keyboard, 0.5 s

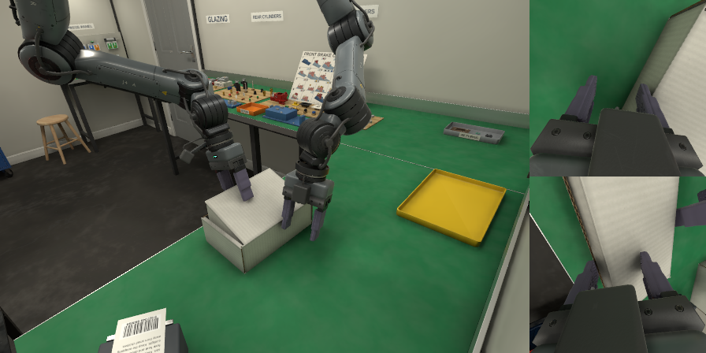R -89 390 590, 24 93 -26, 64 -36 -68, 64. L 55 427 495, -18 97 -18, -84 -6 54, 60. Base. Camera 498, -3 50 86, 100 6 0

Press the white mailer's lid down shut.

R> a8 f7 w11 i8 j7 L> a1
